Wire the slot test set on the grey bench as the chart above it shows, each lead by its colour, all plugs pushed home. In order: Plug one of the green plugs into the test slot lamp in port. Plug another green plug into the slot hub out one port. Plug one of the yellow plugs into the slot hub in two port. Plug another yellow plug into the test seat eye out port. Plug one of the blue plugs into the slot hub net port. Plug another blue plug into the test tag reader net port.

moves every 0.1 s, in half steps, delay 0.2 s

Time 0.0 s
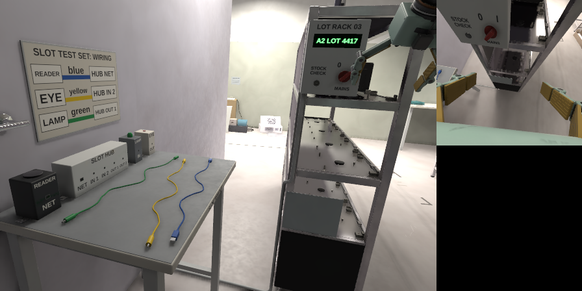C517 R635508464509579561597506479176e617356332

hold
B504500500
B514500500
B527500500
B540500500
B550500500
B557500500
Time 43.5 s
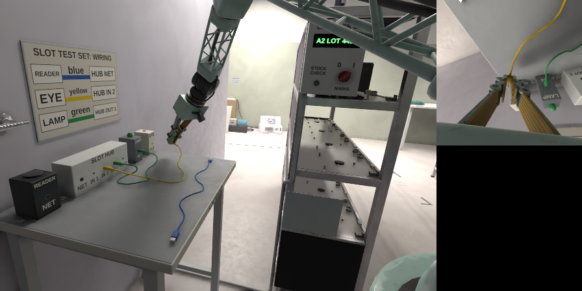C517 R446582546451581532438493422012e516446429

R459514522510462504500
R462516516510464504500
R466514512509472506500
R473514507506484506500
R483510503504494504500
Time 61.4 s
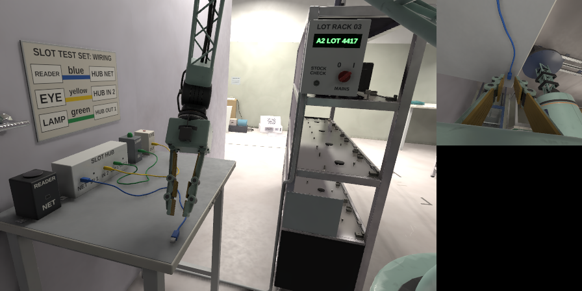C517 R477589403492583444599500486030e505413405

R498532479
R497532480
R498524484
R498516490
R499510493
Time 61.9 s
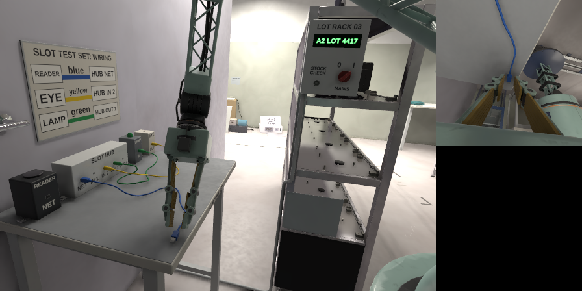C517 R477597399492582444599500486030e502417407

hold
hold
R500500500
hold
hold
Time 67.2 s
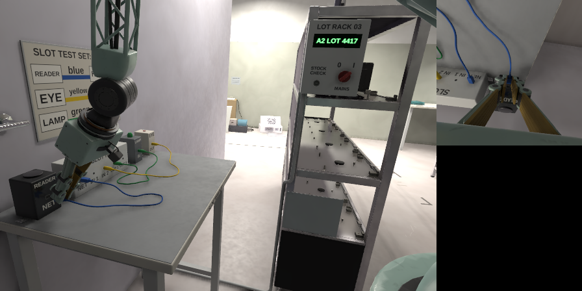C517 R395586412446583514474500404013e469405373

R487500504
R487500504
R489500503
R486500503
R483502506
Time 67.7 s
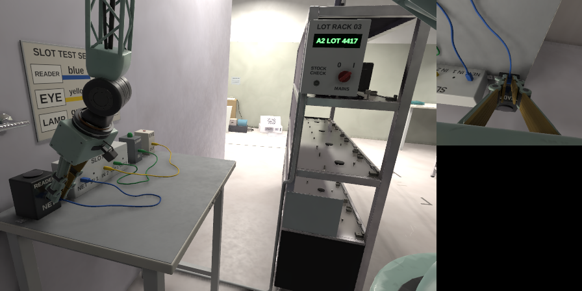C517 R392586413446583514474499404013e468406372

R480502506
R480500506
R477502506
R484502504
hold
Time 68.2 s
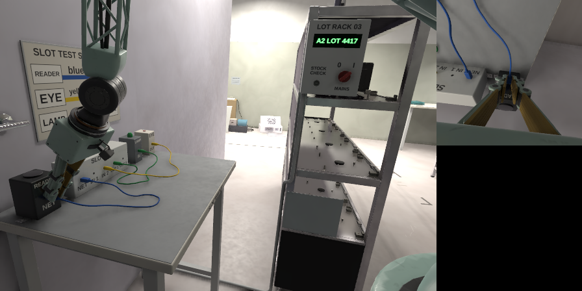C517 R389586414447584514474499404013e466406372

hold
R494500503
R500502500
R500500500
R500500500
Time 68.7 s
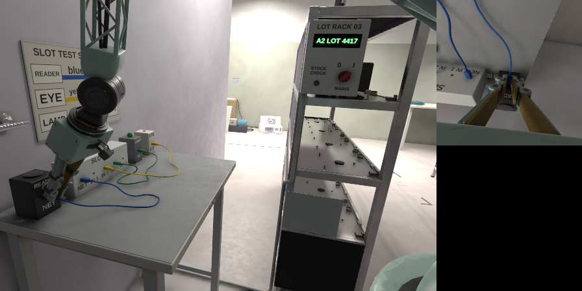C517 R389586414446583515473500404013e466407372

hold
hold
R500500500503502500526
hold
hold
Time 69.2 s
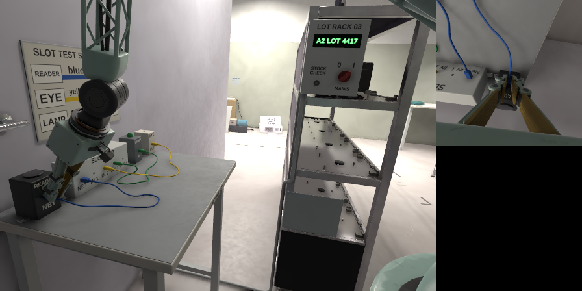C517 R389587414445582516473501404013e466407372

hold
hold
hold
R501498499
R510486496
R521470493
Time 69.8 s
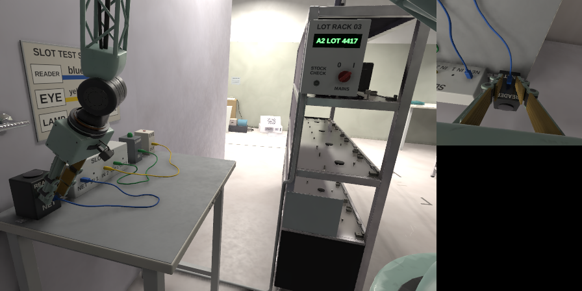C517 R389586414446583515473500404040e467406372

R538450490
R552438487
R561434484
R565436482497498500500
R566440481
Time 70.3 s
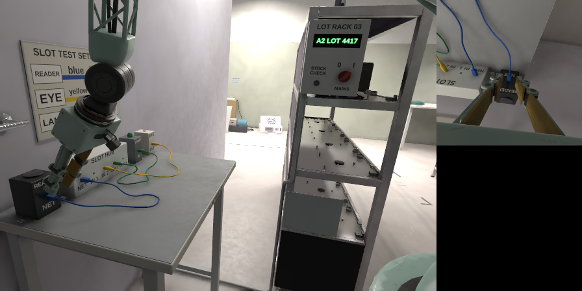C517 R398575411446583516473501404040e477394367

R568440482
R565444482
R558448484
R542462488499500499500
R527478493
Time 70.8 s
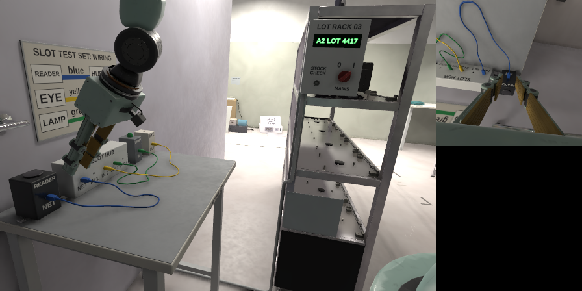C517 R416558407445582515474500403040e494379360

R511494497
R504500499
hold
hold
hold
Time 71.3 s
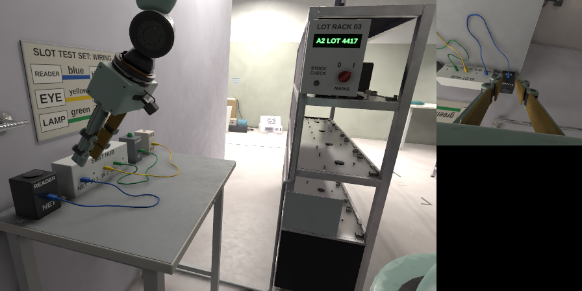C517 R420554405445582515474500404040e497376358

hold
hold
hold
hold
hold
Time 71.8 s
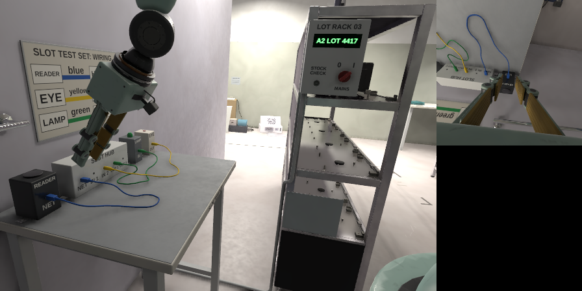C517 R420554405446583515474500403040e497376358

hold
hold
hold
hold
hold
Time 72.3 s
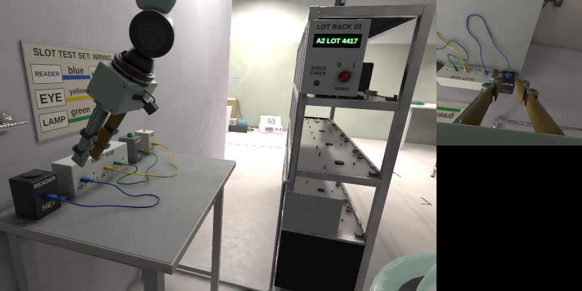C517 R420554405446583515474500403040e497376358

done
